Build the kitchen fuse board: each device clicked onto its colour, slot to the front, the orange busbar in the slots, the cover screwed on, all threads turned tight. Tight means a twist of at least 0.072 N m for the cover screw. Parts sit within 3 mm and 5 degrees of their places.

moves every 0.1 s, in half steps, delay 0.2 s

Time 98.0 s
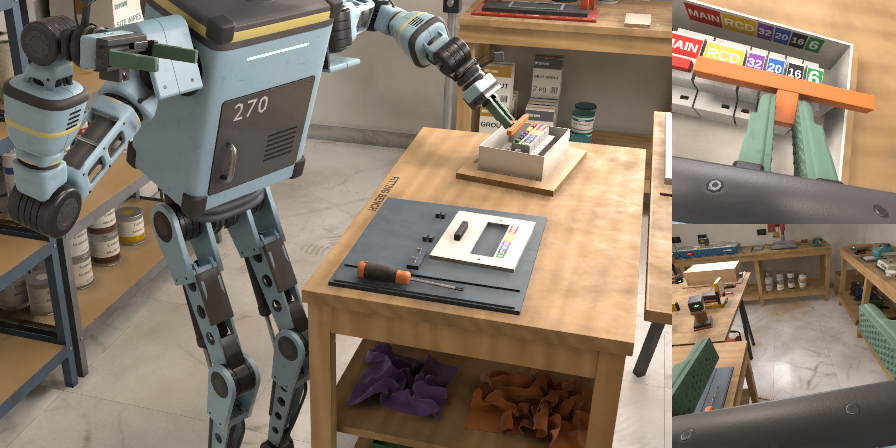C525 R434589579594507467468485406110e366660607 L598681771564570467453500412015e510623843

L500522502
hold
hold
L500500500
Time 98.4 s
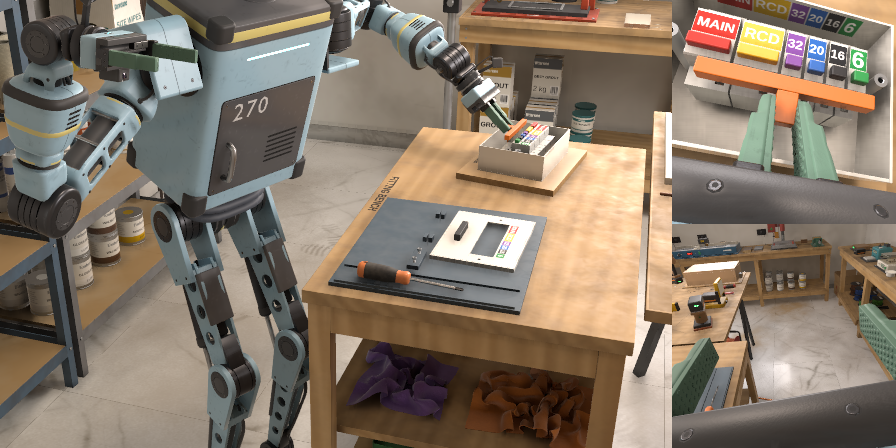C525 R434589579594507467468485406110e366659607 L599686776563570466453500412015e510623843

L500502500
L503510497500502500500
L505520495
L503522497
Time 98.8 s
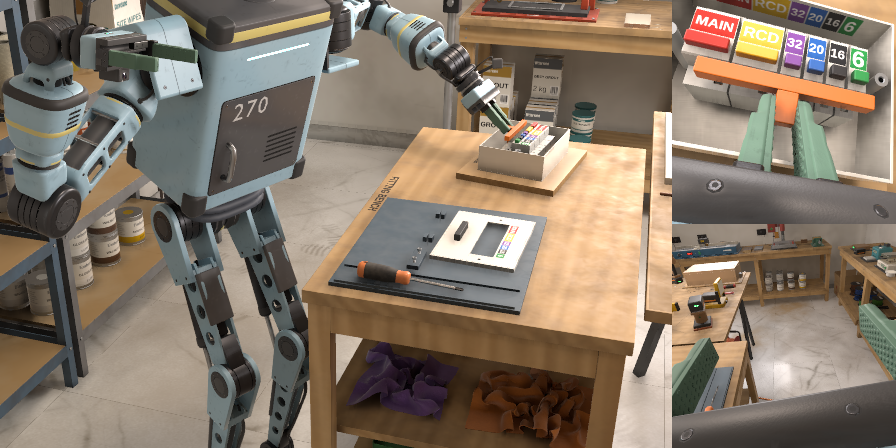C525 R434589579594507467468485406110e366659607 L599687775563570466452500412015e510624843

L500522500
L500520500
L500518500
hold
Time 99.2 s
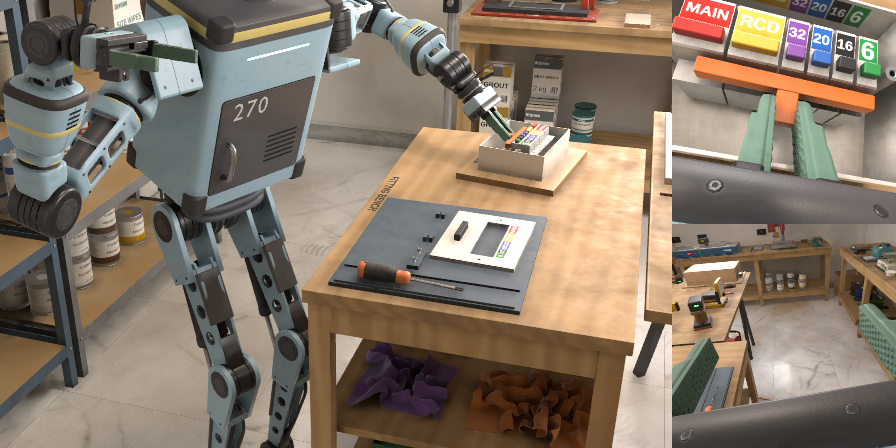C525 R434589579594507467468485406110e366659607 L600691775563570466452500412015e512626842

hold
hold
L500506502500500502515
hold
L500502500
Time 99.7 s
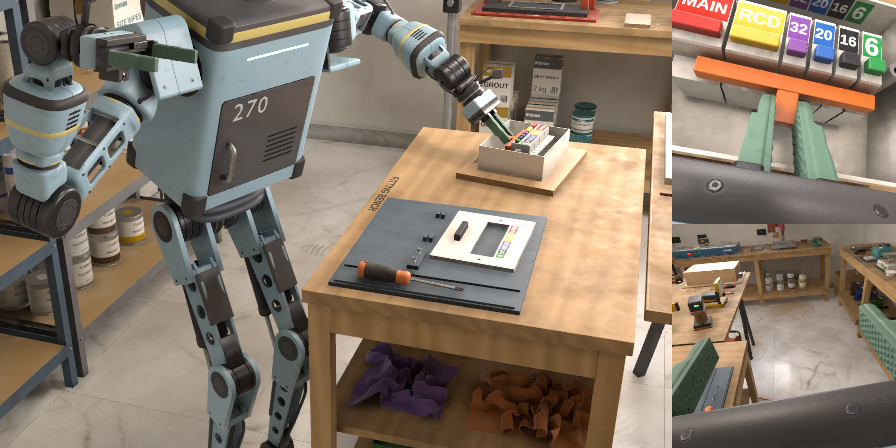C525 R434589579594507467468485406110e366659607 L600692775563569465452500412015e512626842

hold
L498488500
L500470500
L500448492
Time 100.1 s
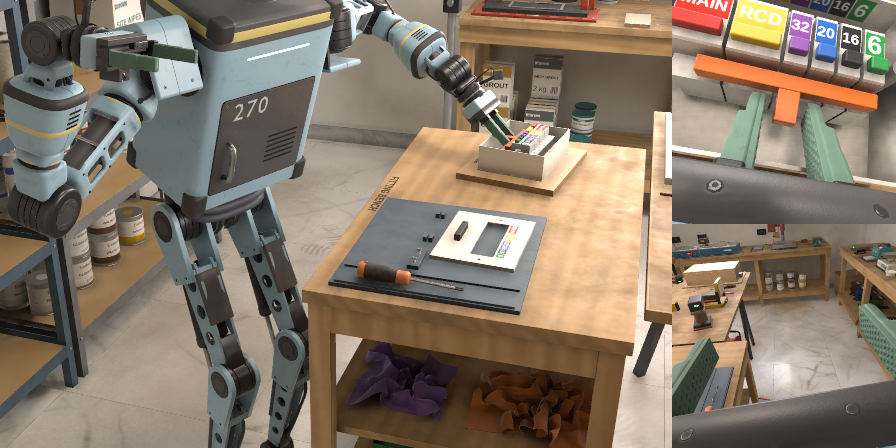C525 R434589579594507467468485406110e366659607 L600692775563570465452500412030e512626842

L501432477500498498500
L503442450500498498506
L506470419500498498500
L507492398499498496510
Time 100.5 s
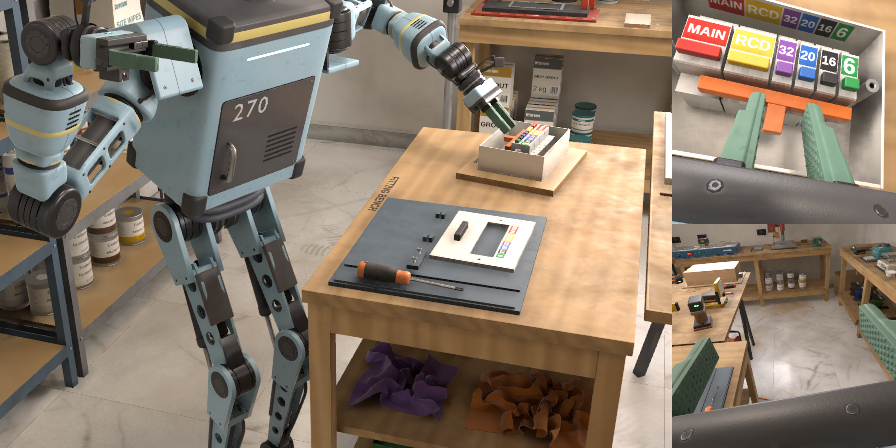C525 R434589580594507467468485406110e366659607 L600681772564569466453500412030e513623842

L508498393499496496500
L508498393497496497505
L506498394497498497500
L504500392499498496504
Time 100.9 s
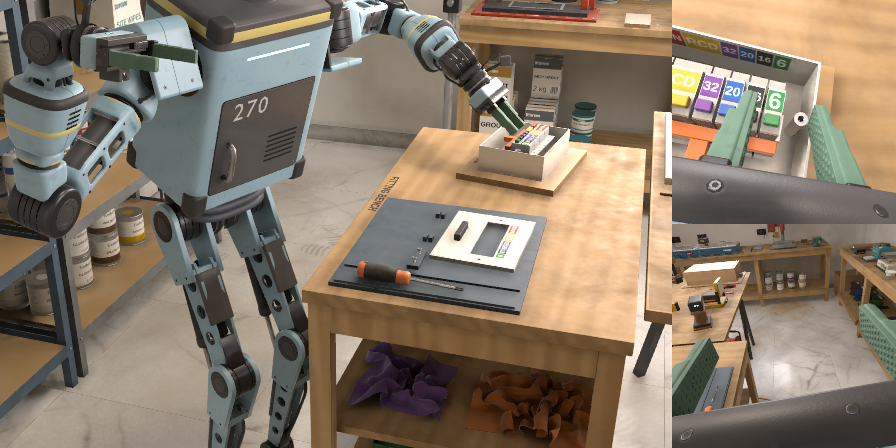C525 R434589579594507467468485406110e366659607 L602679750566568467455500411045e532626833

L500500393499498496500
L492500393497496497506
L481500398
L469500400498498498505
